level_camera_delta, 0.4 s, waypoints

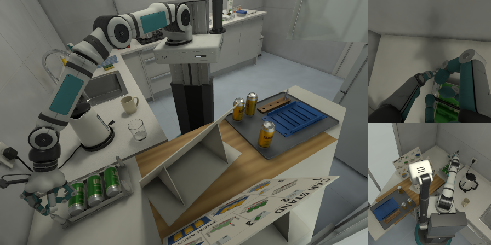R -524 519 205, -21 80 -56, 28 60 75, 20, tips 0 0 146, 26 -8 109, 16 22 109, -15 21 108, -26 -8 109. Camera 637, -9 67 74, 99 13 0

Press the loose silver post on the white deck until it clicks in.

R500515500500500500501t500500500i500500500m500499501r500500501l500500500
